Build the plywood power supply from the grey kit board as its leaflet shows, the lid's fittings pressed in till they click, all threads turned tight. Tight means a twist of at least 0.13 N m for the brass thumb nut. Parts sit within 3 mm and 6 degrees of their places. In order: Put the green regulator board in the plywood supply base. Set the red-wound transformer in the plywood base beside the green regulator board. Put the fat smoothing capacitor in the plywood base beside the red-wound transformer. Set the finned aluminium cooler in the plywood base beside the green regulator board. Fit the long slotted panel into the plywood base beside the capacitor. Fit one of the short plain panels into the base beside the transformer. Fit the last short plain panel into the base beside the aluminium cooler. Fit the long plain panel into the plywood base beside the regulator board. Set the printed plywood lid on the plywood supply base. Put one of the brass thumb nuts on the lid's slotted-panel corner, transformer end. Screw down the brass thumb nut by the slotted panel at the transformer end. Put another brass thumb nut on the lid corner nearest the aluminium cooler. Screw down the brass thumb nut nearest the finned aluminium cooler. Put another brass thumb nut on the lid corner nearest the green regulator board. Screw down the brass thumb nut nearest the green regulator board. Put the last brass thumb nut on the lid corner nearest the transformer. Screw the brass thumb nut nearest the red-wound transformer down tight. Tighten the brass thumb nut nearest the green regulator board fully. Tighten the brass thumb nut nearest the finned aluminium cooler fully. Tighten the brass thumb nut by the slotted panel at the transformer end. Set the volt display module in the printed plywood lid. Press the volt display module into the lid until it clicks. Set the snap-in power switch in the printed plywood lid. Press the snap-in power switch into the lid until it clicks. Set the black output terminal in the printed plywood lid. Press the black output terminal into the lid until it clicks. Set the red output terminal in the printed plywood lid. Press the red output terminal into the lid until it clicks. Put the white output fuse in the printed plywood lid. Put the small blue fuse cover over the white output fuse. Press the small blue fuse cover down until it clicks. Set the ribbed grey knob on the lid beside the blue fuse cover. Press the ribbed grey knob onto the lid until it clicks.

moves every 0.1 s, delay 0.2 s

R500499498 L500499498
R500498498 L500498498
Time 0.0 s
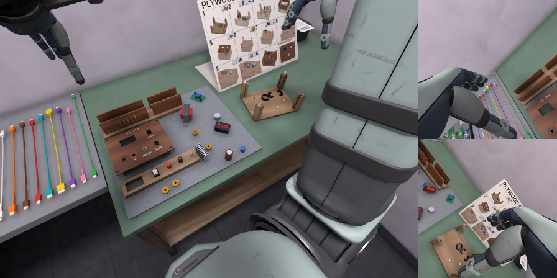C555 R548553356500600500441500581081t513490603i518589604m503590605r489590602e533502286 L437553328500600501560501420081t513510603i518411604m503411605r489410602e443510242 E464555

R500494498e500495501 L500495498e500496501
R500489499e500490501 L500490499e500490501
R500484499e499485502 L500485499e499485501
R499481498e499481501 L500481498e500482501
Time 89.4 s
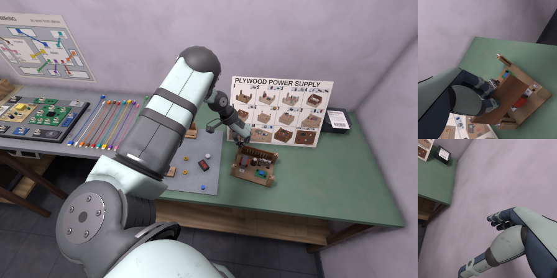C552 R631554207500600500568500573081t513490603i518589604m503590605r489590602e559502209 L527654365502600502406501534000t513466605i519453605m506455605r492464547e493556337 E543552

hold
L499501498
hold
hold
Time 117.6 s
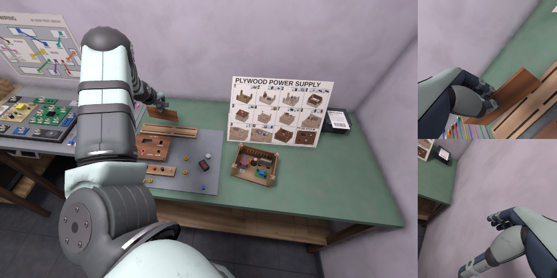C552 R631554207500600500568500573081t513490603i518589604m503590605r489590602e560503209 L449650406500600500486500401000t512467604i521456606m505454605r492465548e453548339 E543552

L548499466500503500500
L550499465500504500500
L551499464500504500500
L549499465499503500500
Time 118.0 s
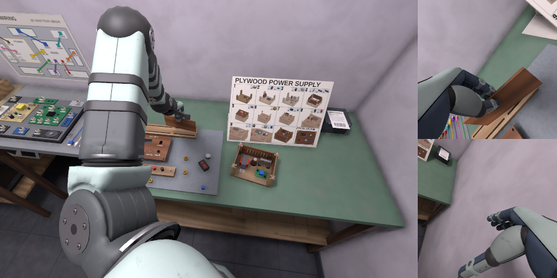C552 R631554207500600500568500573081t513490603i518589604m503590605r489590602e560503209 L470650392500600500482500402000t513467604i521456606m505454605r491464547e465540336 E543552

L548499466499503500500
L549499466500503500500
L552499464500503500500
L551499464500503500500
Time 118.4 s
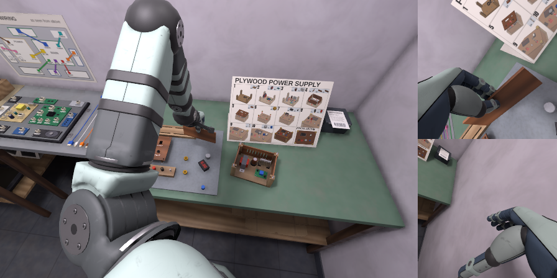C552 R631554207500600500568500573081t513490603i518589604m503590605r489590602e559503209 L491650378500600500477500403000t513467605i521456606m505454605r491464547e479535332 E543552

L550499464500503500500
L549499465500503500500
L548500466500503500500
L549500466500503500500
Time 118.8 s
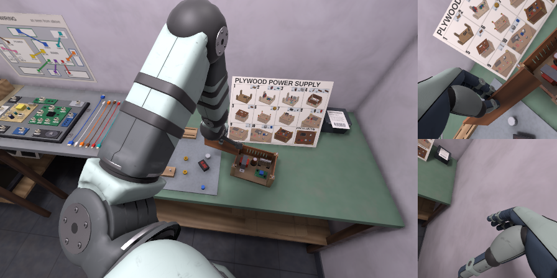C552 R631554207500600500568500573081t513490603i518589604m503590605r489590602e559502209 L513650364500600500473500404000t513467605i521456606m505454605r491464547e496534324 E543552

L546501468500503500500
L539504473
L526507482500501499500
L512507491500501499500
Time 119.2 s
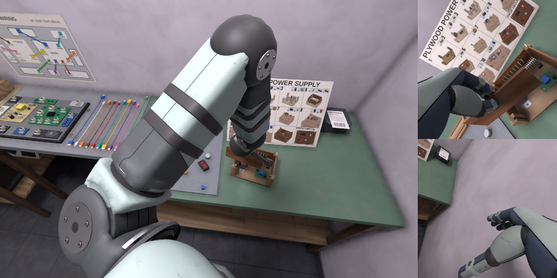C552 R631554207500600500568500573081t513490603i518589604m503590605r489590602e559502209 L534650350499600500469500405000t513467605i521456606m505454605r491464547e511536313 E543552

L503504497
hold
hold
hold
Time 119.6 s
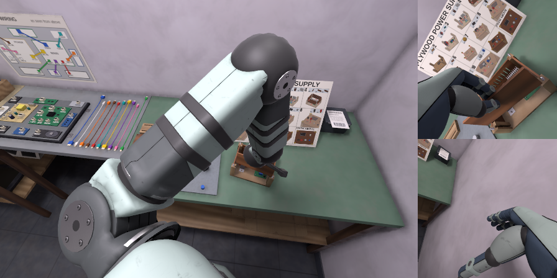C552 R631554207500600500568500573081t513490603i518589604m503590605r489590602e559502209 L541653345500600500467500405000t513467605i521456606m505454605r491464547e516539309 E543552

Lt503490497m499505498
L499500500
hold
L499501500501498501500
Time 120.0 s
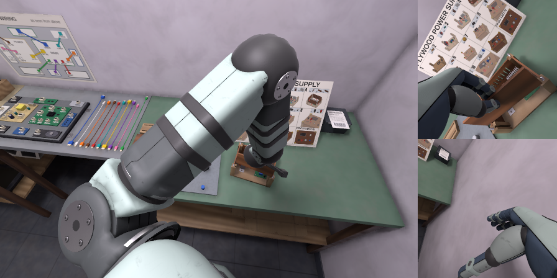C552 R631554207500600500568500573081t513490603i518589604m503590605r489590602e559502209 L542653345500600500467500406000t513467605i521456606m505454605r491464547e517539309 E543552

L499502500503495501500
L500504500504492501500e508512498
L501506500505491502500e507516502
L500508500503493503500e507516502
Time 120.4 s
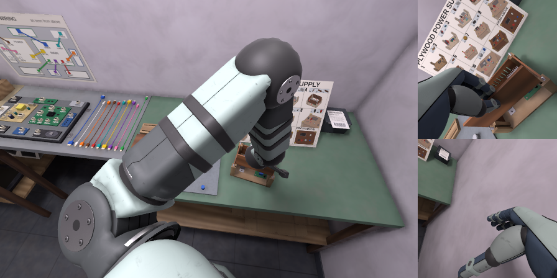C552 R631554207500600500568500573081t513490603i518589604m503590605r489590602e559502209 L542653345499600502470502405000t513467605i521455606m505454605r491464547e518540308 E543552

L499509500502497502500
hold
L498502500
L498499500500500500500
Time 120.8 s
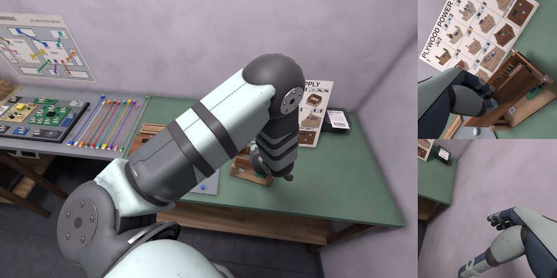C552 R631554207500600500568500573081t513490603i518589604m503590605r489590602e559502209 L542656346495600506479505402000t513467605i521455606m505454605r491464547e521545309 E543552

hold
L499499500
L499499501500502500500
L499499501499503500500
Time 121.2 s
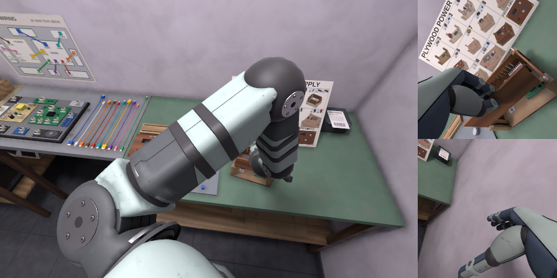C552 R631554207500600500568500573081t513490603i518589604m503590605r489590602e559502209 L542657346495600507479506402000t513467605i521455606m505454605r491464547e521546308 E543552

L498499501499503500500
L498500500499503500500
hold
hold
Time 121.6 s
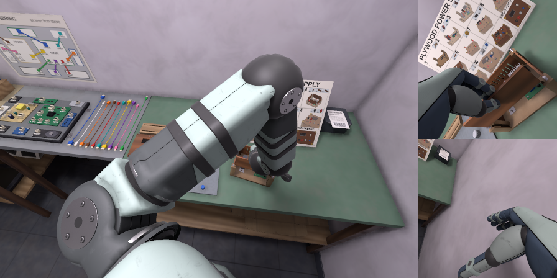C552 R631554207500600500568500573081t513490603i518589604m503590605r489590602e559502209 L542657346495600506476505403000t513467605i521455606m505454605r491464547e520545309 E543552

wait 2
L498500500
L497500501
hold
L498500500
hold
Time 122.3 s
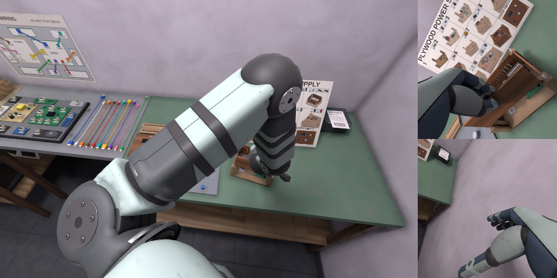C552 R631554207500600500568500573081t513490603i518589604m503590605r489590602e559502209 L542657346495600506475504403000t513467605i521455606m505454605r491464547e520545310 E543552

hold
L499499499
L500500498500501500500
L500501499
L499502499
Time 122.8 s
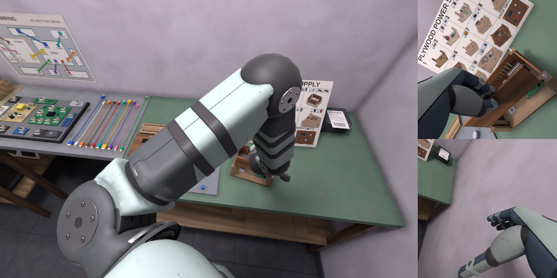C552 R631554207500600500568500573081t513490603i518589604m503590605r489590602e559502209 L542657346495600506475504403000t513467605i521455606m505454605r491464547e520545310 E543552

L498503500
Lt501490497i498506498m500504498
L500501500
L501500499
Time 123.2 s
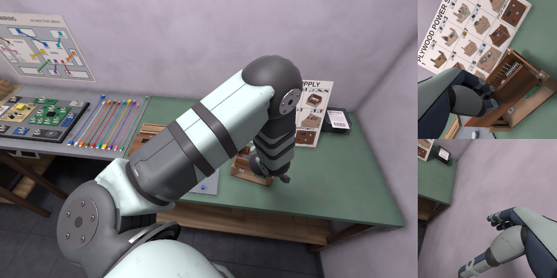C552 R631554207500600500568500573081t513490603i518589604m503590605r489590602e559502209 L542658346495600506474504404000t513467605i521455606m505454605r491464547e520546310 E543552

L501500499
L500500499
hold
hold
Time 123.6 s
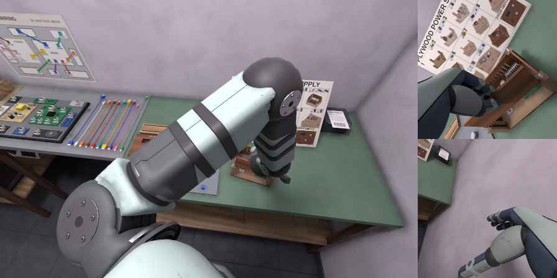C552 R631554207500600500568500573081t513490603i518589604m503590605r489590602e559502209 L542659346495600506474504404000t513467605i521455606m505454605r491464547e521547309 E543552

L499499500
hold
hold
L499499500499499499500
L499499500498499499500
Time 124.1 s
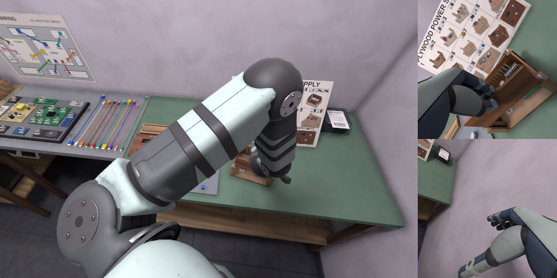C552 R631554207500600500568500573081t513490603i518589604m503590605r489590602e559502209 L543659346495600506474504404000t513467605i521455606m505454605r491464547e521547309 E543552

L498500501498499498500
L498501501499500498500
L497502500499500497500
L497502500
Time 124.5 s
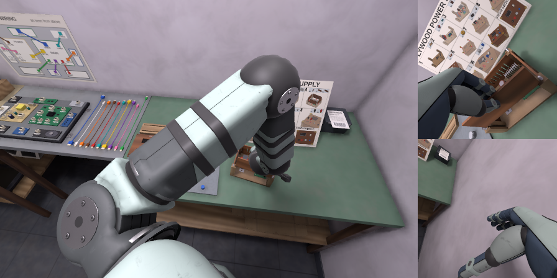C552 R631554207500600500568500573081t513490603i518589604m503590605r489590602e559502209 L543659346497600503475503403000t513467605i521455606m505454605r491464547e520546310 E543552

L497502500499500498500
L497502500
L497501500500500499500
hold
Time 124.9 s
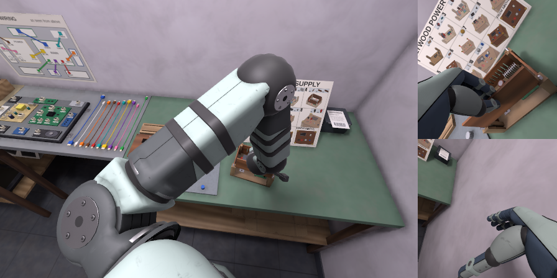C552 R631554207500600500568500573081t513490603i518589604m503590605r489590602e559502209 L542660346500600502475502403000t513467605i521455606m505454605r491464547e519547312 E543552

hold
L499503500
L499507500500500499500
L499513500
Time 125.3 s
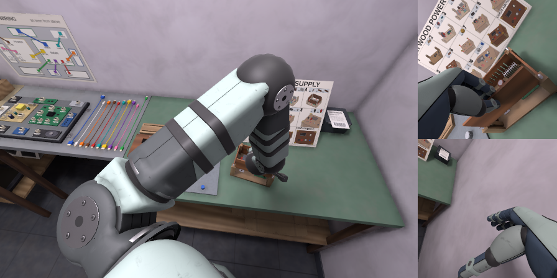C552 R631554207500600500568500573081t513490603i518589604m503590605r489590602e559502209 L542660346500600503475502403000t513467605i521455606m505454605r491464547e519547312 E543552

L499518500
L499521500
L499522500
L499518499
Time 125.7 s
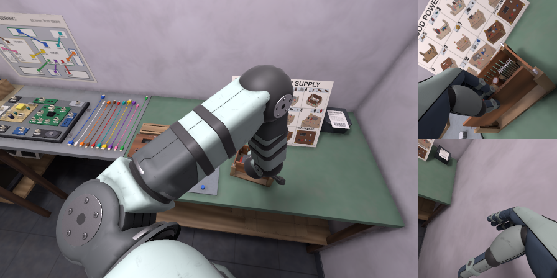C552 R631554207500600500568500573081t513490603i518589604m503590605r489590602e559502209 L542667346501600502475503403000t513467605i521455606m505454605r491464547e520552313 E543552

L499513499
L499508500500500499500
L499505500
hold
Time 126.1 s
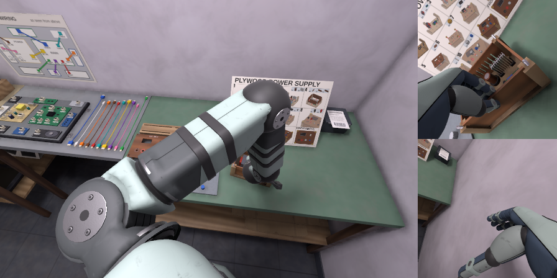C552 R631554207500600500568500573081t513490603i518589604m503590605r489590602e559502209 L542674346501600503475503403000t513467605i521456606m505454605r491464547e522559314 E543552

hold
Lt502492497i499504498m500503498
Lt501497499i499502499m500501499
Lt500501500i500499500m500499500
hold
Lt500501500i500499500m500499500
Lt500501500i500499500m500499500
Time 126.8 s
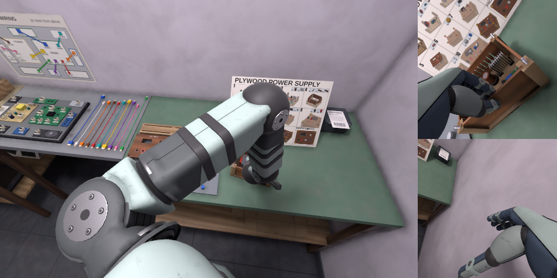C552 R631554207500600500568500573081t513490603i518589604m503590605r489590602e559502209 L542675346501600502475503403002t513469605i521454606m505453605r491464547e522561315 E543552

Lt500503500i500497500m500497500
Lt500506500i500492500m500494500r500501502
Lt500508499i500490499m500490500r500501504
Lt500510499i499489499m500489500r500501504
Lt500511500i499489500m500488501r501501505
Lt500512500i500489500m500488500r501501504
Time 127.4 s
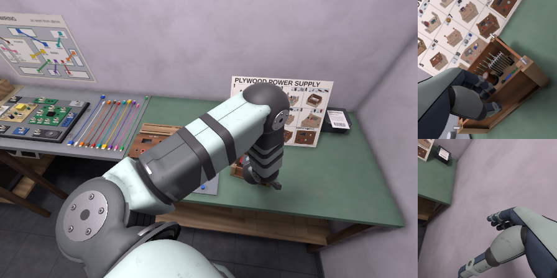C552 R631554207500600500568500573081t513490603i518589604m503590605r489590602e559502209 L542675346501600502475503403014t512474605i521448606m505447605r491465549e522561315 E543552

Lt500512500i500489500m500488500r500501504
Lt500512500i500489500m500488500
Lt500512500i500488500m500489500
Lt500512500i500488500m500489500
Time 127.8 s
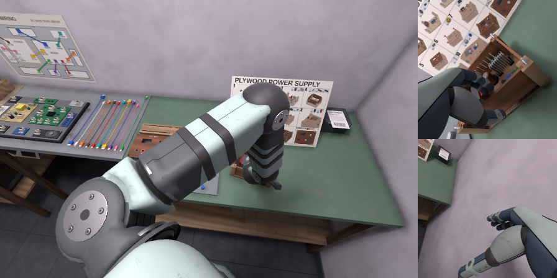C552 R631554207500600500568500573081t513490603i518589604m503590605r489590602e559502209 L542675346501600503475503403041t512487605i520434605m505432605r492466554e522561315 E543552

Lt500512500i500489500m500489500
Lt500511499i500492500m500488500
Lt501509499i500491499
hold
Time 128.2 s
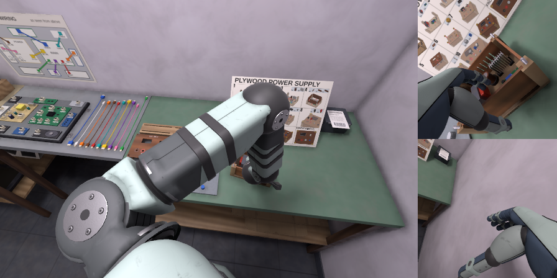C552 R631554207500600500568500573081t513490603i518589604m503590605r489590602e559502209 L542675346501600503475503403070t512501605i520420605m505419606r491467555e522561315 E543552

hold
Lt500501500
hold
L498498500
L498496500
L499488500
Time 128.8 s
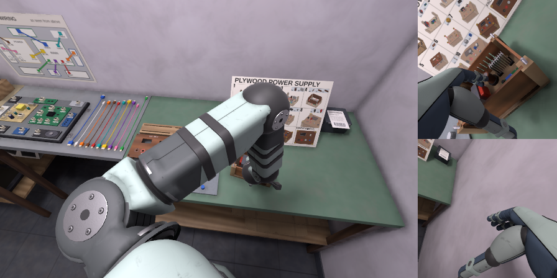C552 R631554207500600500568500573081t513490603i518589604m503590605r489590602e559502209 L542675346501600503475503403081t513511603i520411604m505410606r491467555e522561315 E543552

L497480500
L489475502
L478477505
L461484511500499500500
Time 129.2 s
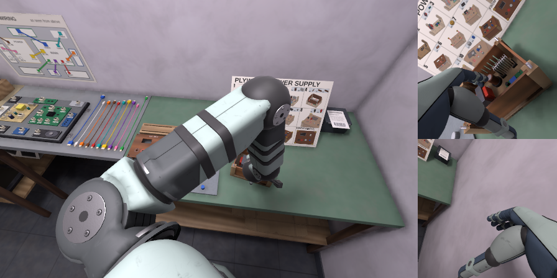C552 R631554207500600500568500573081t513490603i518589604m503590605r489590602e559502209 L542670346501600503475503403081t513510603i520411604m505410606r491467555e521556314 E543552

L447494514499498500500
L442499516499498500500
L442500516499498500500
L441500516500498501500
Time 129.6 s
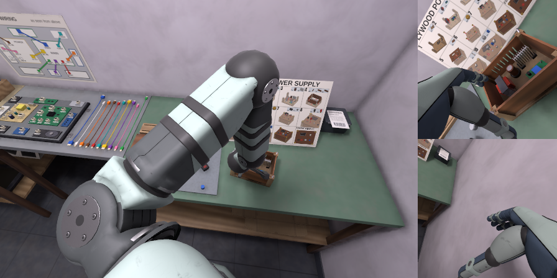C552 R631554207500600500568500573081t513490603i518589604m503590605r489590602e559502209 L527663350501600502476503403081t513510603i520411604m505410606r491467555e513548320 E543552

L439500516500497501500
L441500515
L442500515499498500500
L441500515499498500500
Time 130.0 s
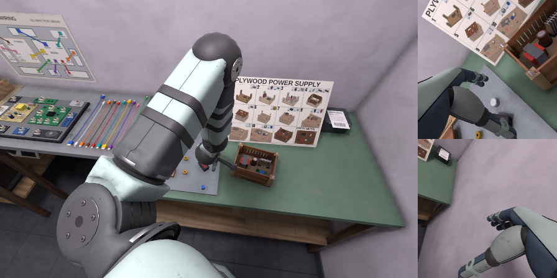C552 R631553207500600500568500573081t513490603i518589604m503590605r489590602e559502209 L502664356500600502480502402081t513510603i520411604m505410606r491467555e499547330 E543552

L441500516500498500500
L441500516500498500500
L443499515
L442499515500498500500
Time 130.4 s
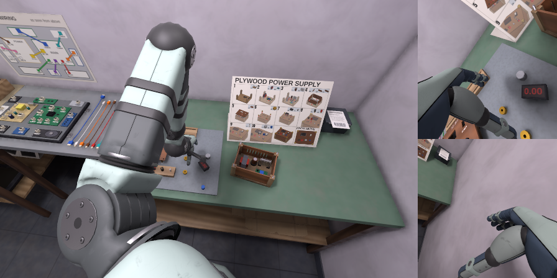C552 R631553207500600500568500573081t513490603i518589604m503590605r489590602e559502209 L478664362500600501483501401081t513510603i520411604m505410606r491467555e479547338 E543552

L440500515500498500500
L442500515499498500500
L444500515500498500500
L448499514500498500500
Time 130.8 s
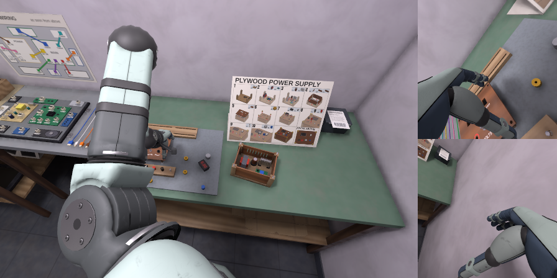C552 R631553207500600500568500573081t513490603i518589604m503590605r489590602e560502209 L453664369500600501486500401081t513510603i520411604m505410606r491467555e461550341 E543552

L451499512500498500500
L467499508
L484499503
L495499500
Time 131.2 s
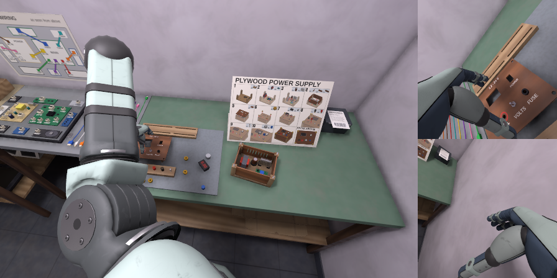C552 R631553207500600500568500573081t513490603i518589604m503590605r489590602e560503209 L430664374500600499488499401081t513510603i520411604m505410606r491467555e448554340 E543552

L499499499
hold
hold
hold
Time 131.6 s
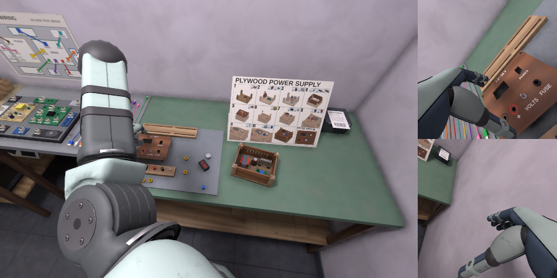C552 R631553207500600500568500573081t513490603i518589604m503590605r489590602e560503209 L426664375500600500488500401081t513510603i520411604m505410606r491467555e446556340 E543552

hold
L501499499
L502498498
hold
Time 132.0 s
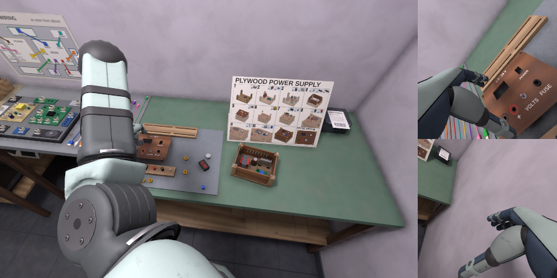C552 R631553207500600500568500573081t513490603i518589604m503590605r489590602e560503209 L426664375500600500488500401081t513510603i520411604m505410606r491467555e446556340 E543552

hold
hold
L499504499500499500500
L499511499
L500522498
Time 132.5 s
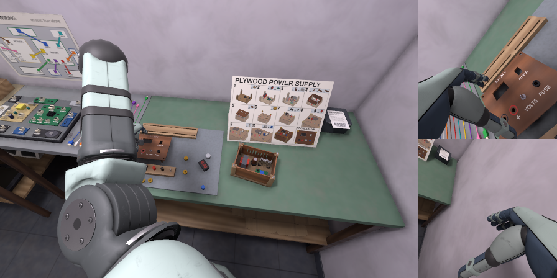C552 R631553207500600500568500573081t513490603i518589604m503590605r489590602e560503209 L426664375500600500488500401081t513510603i520411604m505410606r491467555e446555340 E543552

L500530498
L500531498
L499525499
L500517499501499499500
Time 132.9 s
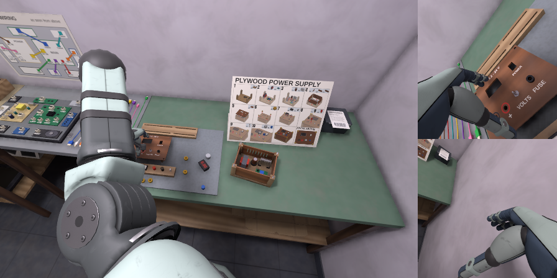C552 R631553207500600500568500573081t513490603i518589604m503590605r489590602e560503209 L426673375500600499489499401081t513510603i520411604m505410606r491467555e443562340 E543552

L500509499
L500504498500500500500
hold
hold
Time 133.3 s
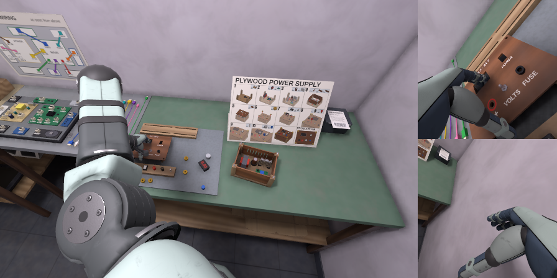C552 R631553207500600500568500573081t513490603i518589604m503590605r489590602e560502209 L426681375501600500490500400081t513510603i520411604m505410606r491467555e439569340 E543552

hold
Lt501494501
Lt502493502
Lt501495501
Lt500504499
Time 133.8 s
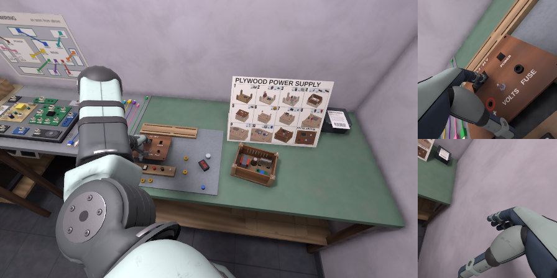C552 R631553207500600500568500573081t513490603i518589604m503590605r489590602e560503209 L426681375500600500490500401081t513510603i520411604m505410606r491467555e439569340 E543552

Lt500504499
hold
hold
hold
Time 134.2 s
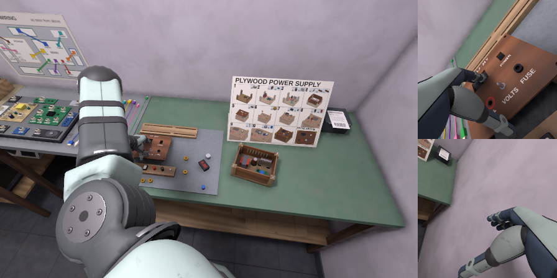C552 R631553207500600500568500573081t513490603i518589604m503590605r489590602e560503209 L426681375500600500490500401081t514509604i520411604m505410606r491467555e439569340 E543552

hold
Li498500500m498510501
Li498508502m498512501
Li499512503m498512501
Li500512503m499512500
Li500512502m499512499
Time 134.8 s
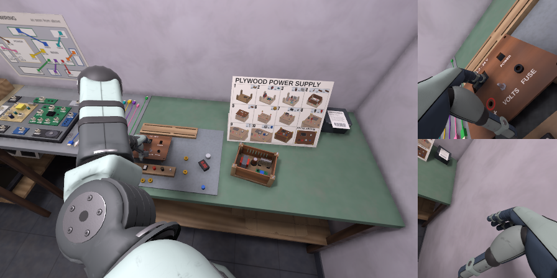C552 R631553207500600500568500573081t513490603i518589604m503590605r489590602e560503209 L426681375500600500490500401081t514510603i519412605m504417606r491467555e439569340 E543552

Li500512501m499512499
Li500512501m500512498
Li500512500m501512498
Li500512500m502511498
